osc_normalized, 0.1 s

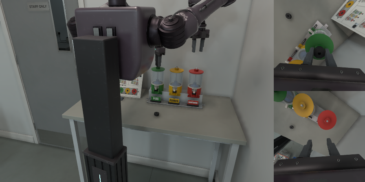R 560 -252 1260, 0 1 -100, 71 -70 -1, 43. L 572 5 1141, 0 0 -100, 70 71 0, 31. Base. Camera -650 -433 1491, 82 41 -39, 44 -90 -2

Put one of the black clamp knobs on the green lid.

[0.000, 0.000, 0.000, 0.000, 0.000, 0.000, 0.23, 0.000, 0.000, 0.000, 0.000, 0.001, -0.343, 1.00, 0.000, 0.000, 0.000]
